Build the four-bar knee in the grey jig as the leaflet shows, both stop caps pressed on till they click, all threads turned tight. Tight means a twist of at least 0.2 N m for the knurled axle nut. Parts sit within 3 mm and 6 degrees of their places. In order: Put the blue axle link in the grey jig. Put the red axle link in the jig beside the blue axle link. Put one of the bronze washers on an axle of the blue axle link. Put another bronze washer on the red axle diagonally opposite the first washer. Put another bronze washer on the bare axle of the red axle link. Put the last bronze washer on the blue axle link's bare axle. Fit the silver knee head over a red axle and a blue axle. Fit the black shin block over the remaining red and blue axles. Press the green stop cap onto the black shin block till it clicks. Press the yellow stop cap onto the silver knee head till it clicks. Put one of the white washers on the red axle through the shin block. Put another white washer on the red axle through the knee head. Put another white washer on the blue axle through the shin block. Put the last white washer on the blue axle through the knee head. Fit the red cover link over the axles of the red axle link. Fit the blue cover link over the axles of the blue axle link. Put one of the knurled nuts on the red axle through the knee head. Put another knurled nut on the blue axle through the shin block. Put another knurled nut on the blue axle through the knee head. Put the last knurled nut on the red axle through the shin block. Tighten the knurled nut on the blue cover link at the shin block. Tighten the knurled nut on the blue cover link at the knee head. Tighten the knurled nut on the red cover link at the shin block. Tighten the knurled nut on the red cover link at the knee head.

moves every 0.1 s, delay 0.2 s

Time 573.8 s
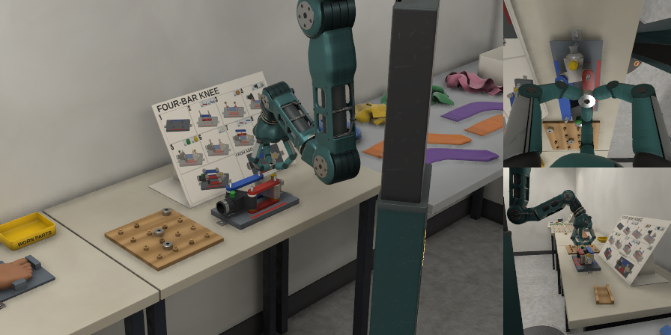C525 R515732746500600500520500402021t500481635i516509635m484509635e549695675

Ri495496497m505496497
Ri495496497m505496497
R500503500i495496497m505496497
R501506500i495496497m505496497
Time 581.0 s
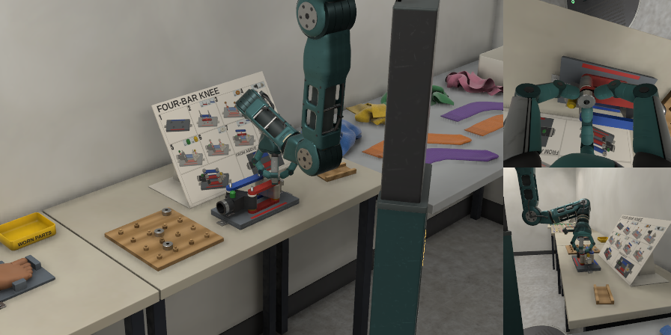C525 R517742747501600499410500456027t500478636i518511636m481511636e541697689

R503486509500494500500m498501501
R506485518500486500500
R506487530500478500500m501500500
R500490535500472500500
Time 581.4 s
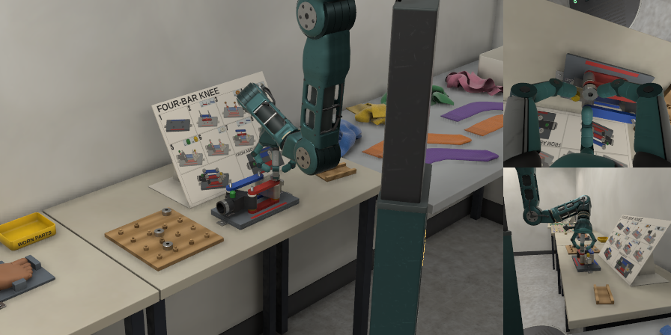C525 R518737750500600499412500452036t500474636i522513636m476514636e540697690

R479494517501469500500
R458498492501468501500
R447500475501467501500
R446500470500467500500
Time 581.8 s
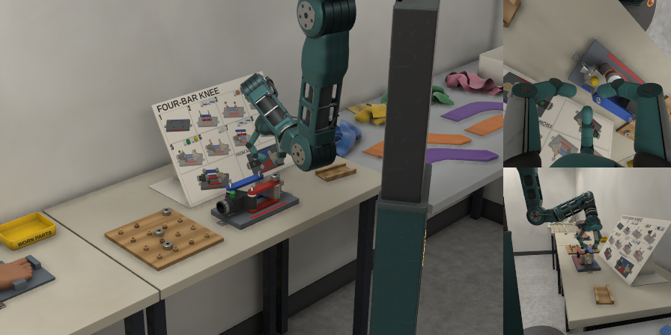C525 R513734759501600499439500421036t500474637i522513636m477513636e538696694

R447500470500466500500
R448501472500466501500
R448501472499466502500
R447501471499466501500
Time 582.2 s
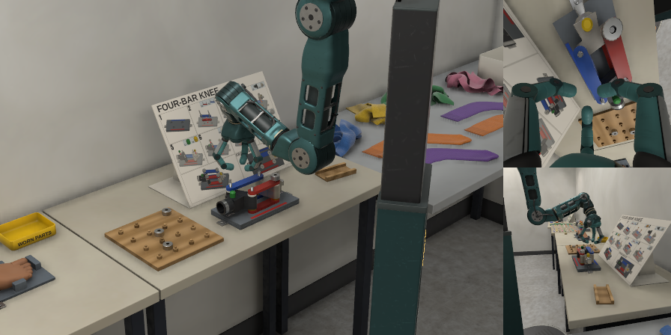C525 R490734747501600500484501401036t500474637i522513636m477513636e537696691

R448503469500466501500
R450506466500466501500
R455510464499467501500
R461514464499470501500
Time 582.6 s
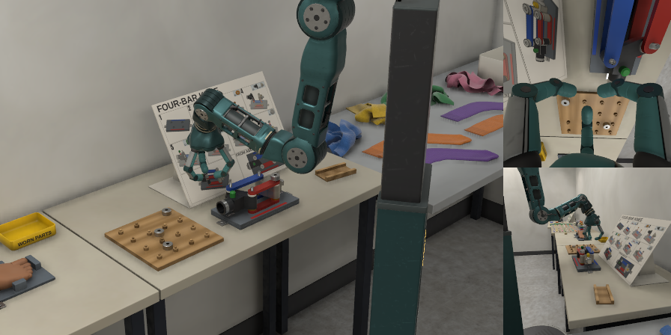C525 R468735735501600501534501406036t500474637i522513636m477513636e532696692

R467518464499478501500
R472520463499487501500
R474522462499494501500
R474523463
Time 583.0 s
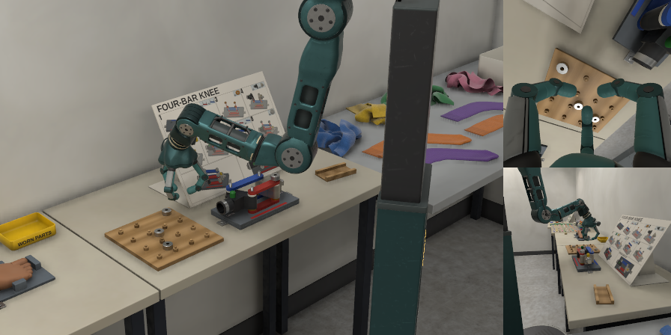C525 R453741720501600501566500425036t500474637i522513636m477513636e527695691

R478523469
R484520477
R492511488
hold
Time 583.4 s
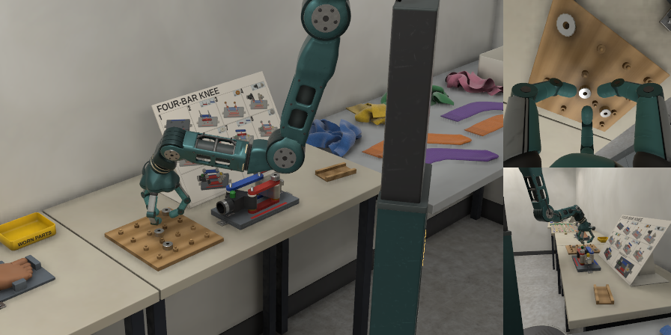C525 R442751706500600500569500427036t500474637i522513636m477513636e521694689

R500500500
R500500500500500500500
R500500500
R500500500
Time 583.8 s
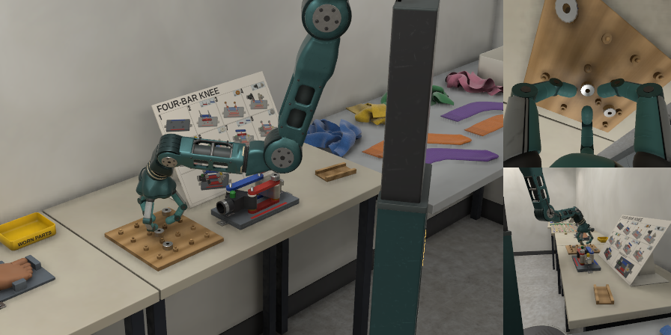C525 R441752704500600500569500427036t500474637i522513636m477513636e519694688

R500504499
R501508498
R501511498
R501513500
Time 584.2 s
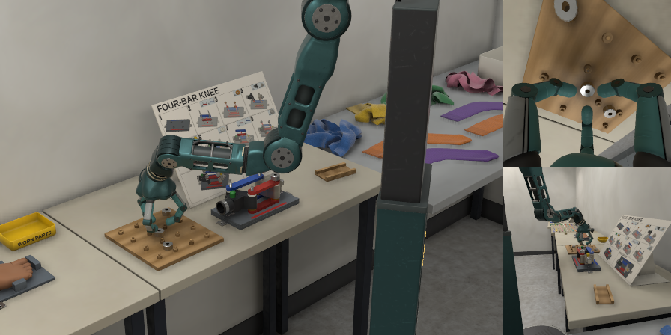C525 R441754704500600500569500427036t500474637i522513636m477513636e519694688

R500512500
R500510500
R500507500
hold
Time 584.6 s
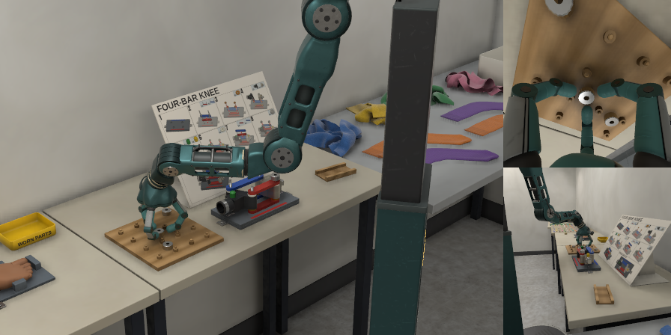C525 R441759704500600500569500427036t500474637i522513636m477513636e519693688

R500501500
Ri501500500
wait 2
R500501500t500505500i496498500m504498500
hold
Ri496498500m504498500
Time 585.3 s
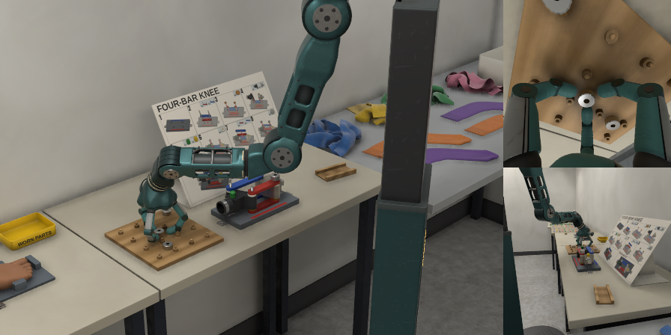C525 R441760704500600500569500427035t500474636i522513636m477513636e519693688

Rt500503500i496498500m504498500
Rt500503500i496498500m504498500
Rt500503500i496498500m504498500
Rt500499500i496498500m500500501
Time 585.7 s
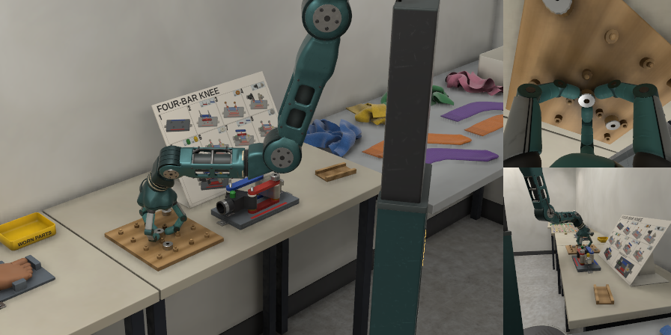C525 R441760704500600500569500427025t500479636i518510636m482511636e519693688

Rt500500499i498499499m502499499
Rt500503498i496498497m505497497
Rt500505497i494496495m507496495
hold
hold
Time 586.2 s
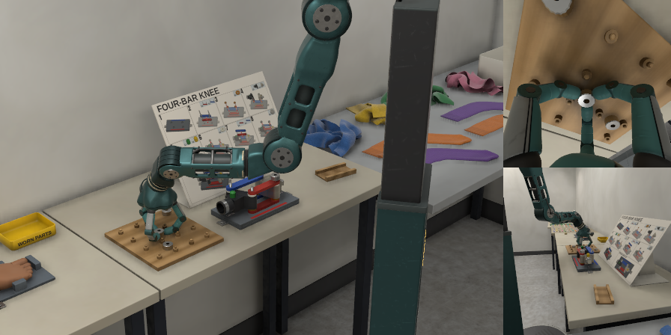C525 R441760704500600500569500427022t500480636i516509636m483510636e519693688

Ri495497497m505497497
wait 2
R500497500
R500493500
R499489500
R501485501
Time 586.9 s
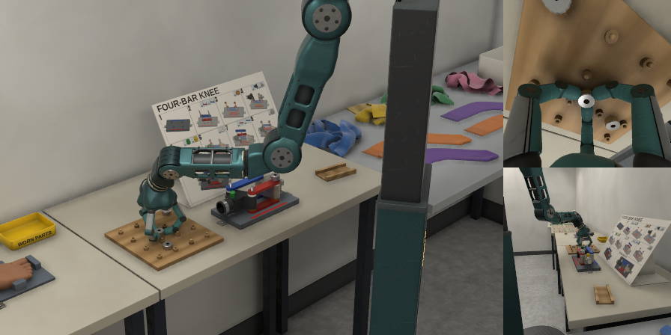C525 R441760704500600500569500427021t500481635i516509635m484509635e519693688

R508482506
R516480512500501500500
R527479521500503500500
R536479528501504500500
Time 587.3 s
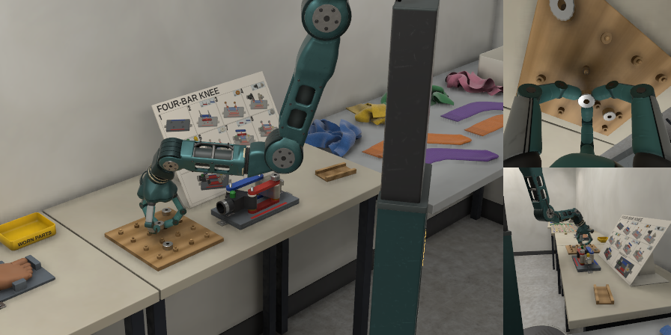C525 R442754705500600500569500427021t500481635i516509635m484509635e521694688

R542480532501504500500
R545479534501504500500
R545479534501504499500
R544480534501504499500
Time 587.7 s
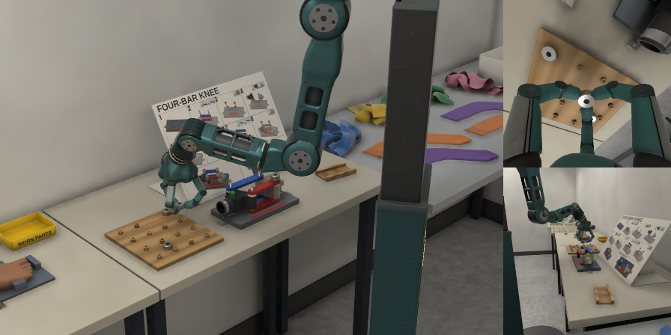C525 R457745715499600501565501424021t500481635i516509635m484509635e533696689

R542481533501504499500
R539483530501503500500
R533487525501503500500
R526493520
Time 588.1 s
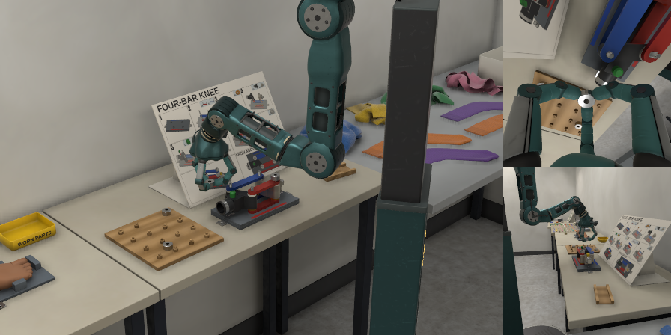C525 R476736730500600502560502420021t500481635i516509635m484509635e543697686

R514497511
hold
R500500500
hold
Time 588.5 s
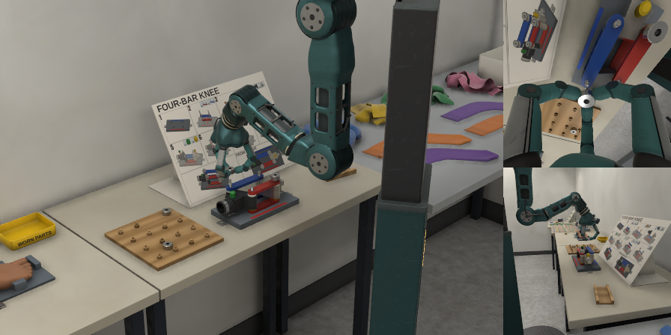C525 R487732738499600502558502419021t500481635i516509635m484509635e546696684

R500501500i495496497m505496497
R500506500
R500511501
R499514501i495496497m505496497
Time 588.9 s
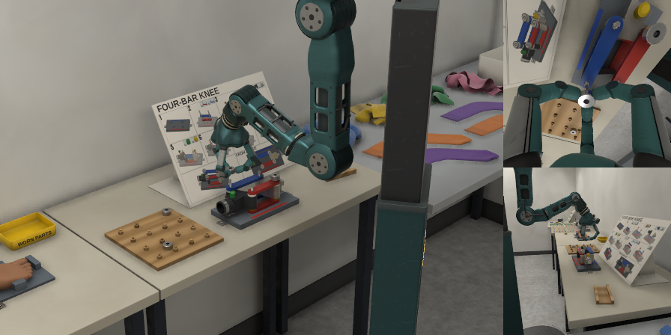C525 R487732738500600503558502419021t500481635i516509635m484509635e546696684

R499513500i495496497m505496497
R500511499i495496497m505496497
R500508500i495496497m505496497
R501506500i495496497m505495497
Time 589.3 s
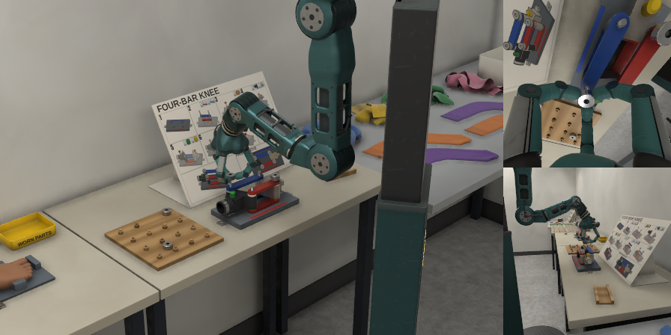C525 R487737738500600503558502419021t500481635i516509635m484509635e547696683

R500505500i495496497m505495497
R500506500i495496497m505495497
R500505500i495496497m505495497
Ri495496497m505495497
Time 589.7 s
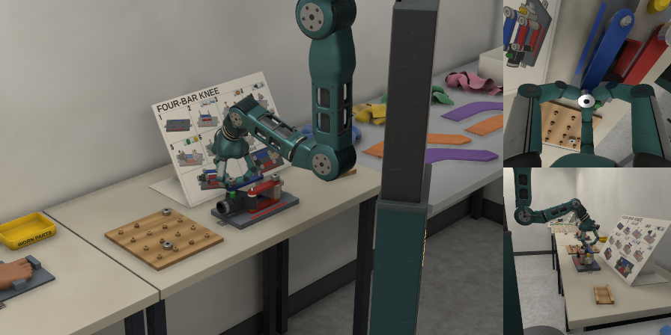C525 R487741738500600503558502419021t500481635i516509636m484509636e548696682

R500500500i495496496m505495496
Ri495496496m505495496
Ri495496496m505495496
R500500500500502500500i495496497m505495497
R500500500500508500500i495496497m505495497
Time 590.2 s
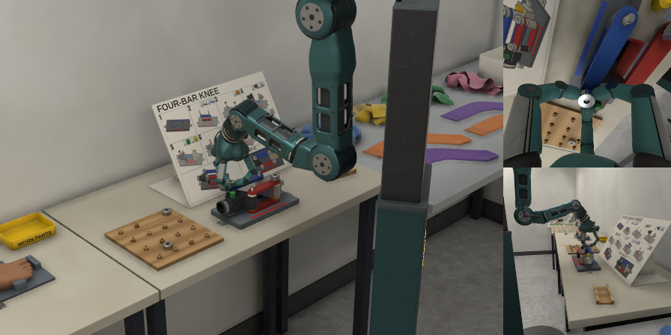C525 R487742738500600503558502419021t500481635i515509635m484509635e548696682

R500500500500515500500i495496497m505495497
R500500500500524500500i495496497m505495497
R500500500500531500500i495496497m505495497
R500500500500535499500i496496497m505495497
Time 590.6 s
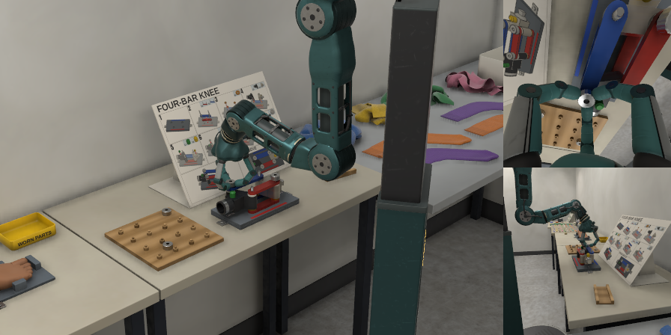C525 R487742738500600502545502411021t500481636i515509635m484509636e548696683

R500500500500537499500i496496497m505495497
R500500500500537500500i496496497m505495496
R500500500500537500500i496496497m505495496
R500500500500536500500i496496497m505495496
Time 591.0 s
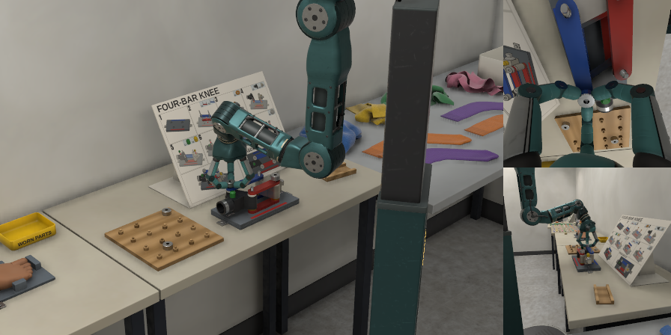C525 R487742738502600502495502400021t500481636i515509636m484509636e542697687

R500500500500534499500i496496497m505495497
R500500500500528499500i496496497m505495497
R500500500500521500500i496496497m505495497
R500500500500511500500i496496497m505495497
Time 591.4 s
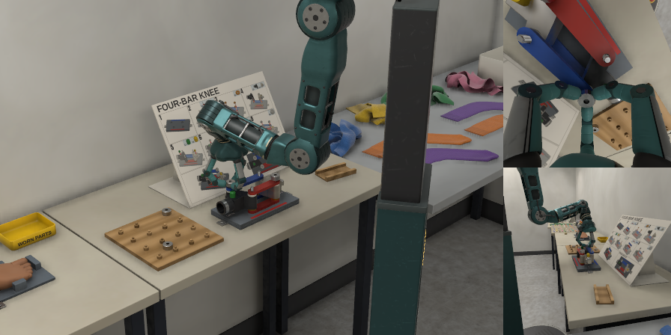C525 R487742738503600501446503416021t500481635i515509636m484509635e534696691

Ri496496497m505495497
Ri496496497m505495497
Ri496496497m505495497
Rt500503499i497497498m504496498
Rt500501499i499499499m501499499
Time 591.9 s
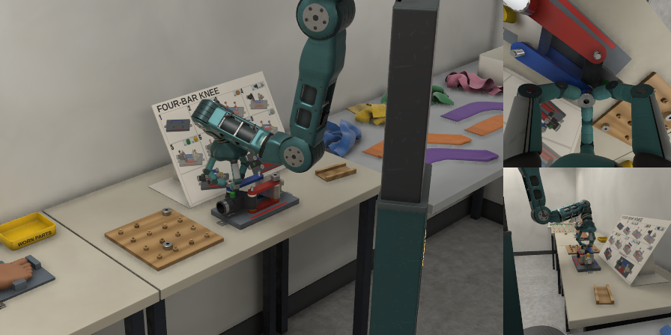C525 R487742738503600501435503424021t500481635i515509636m484509636e531696693

Rt500499500i501500500m499500500
R500500500500499501500t500499500m499501500
Rt500498500i501501500m498501500
R500500500500500500500t500497500i502501500m498501500
R500498500500501500500t500495500i506503500m496503500
R500494500
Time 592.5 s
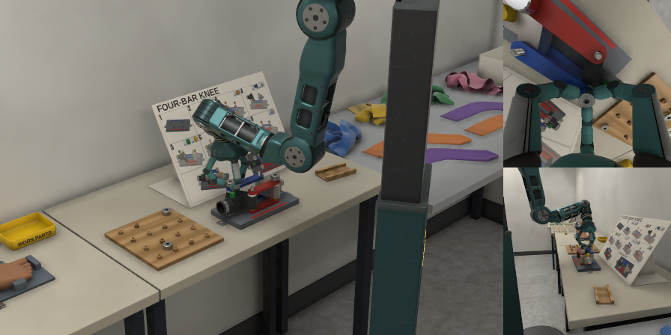C525 R487742738502600501436502423025t500478636i517510636m482511636e531696693

R501489501
R504485510
R507483519m499501501
R506485520t500500501
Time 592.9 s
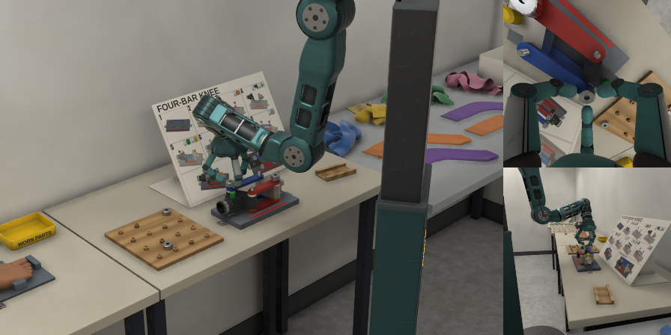C525 R487739738502600501435502424035t500474636i522513636m478513636e531696693

R502489512500499499500
R494494496500490499500
R488498480499479500500
R484500468499469500500
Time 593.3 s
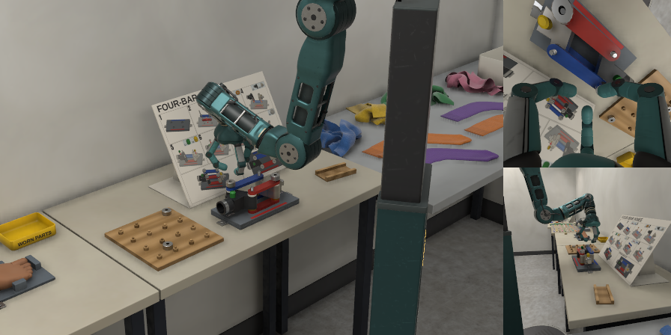C525 R489733745502600501437502423036t500474637i523513636m477513637e529695696

R482500463499464500500
R481501462499463501500
R481501462499462501500
R481501462499462501500
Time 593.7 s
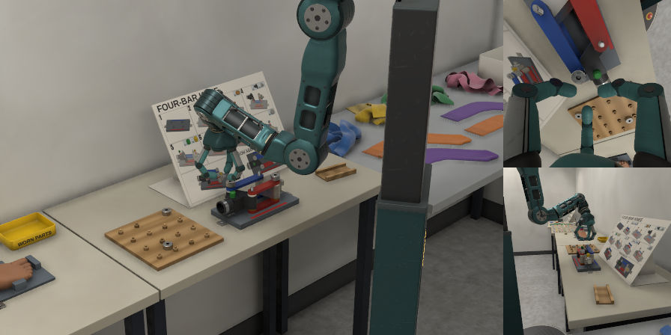C525 R482733733503600501471502404036t500474637i523513636m477513637e533696691

R480501462499462501500
R479503462499462501500
R479506463498462500500
R477509466498462500500
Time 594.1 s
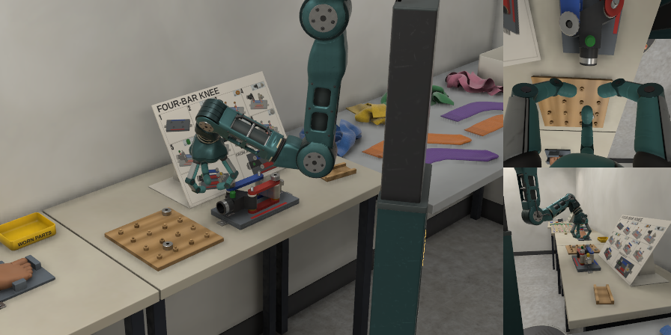C525 R473733715501600501533501406036t500474637i523513636m477513637e539697688

R476513469499463501500
R476515472499465501500
R477517475499469501500
R475521476499479501500
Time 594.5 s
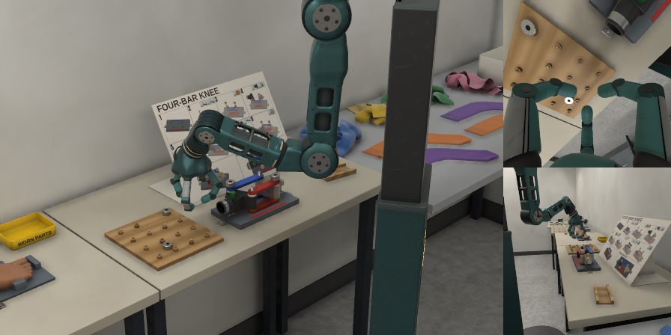C525 R463738701501600501578500438036t500474637i523513636m477513637e540697687

R473526476499489501500
R475527478499495501500
R481524482
R489514490
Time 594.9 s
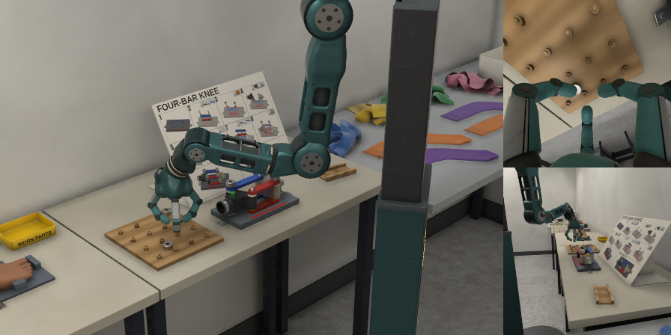C525 R452747691501600501592500461036t500474637i523513636m477513637e535696687

hold
hold
hold
hold
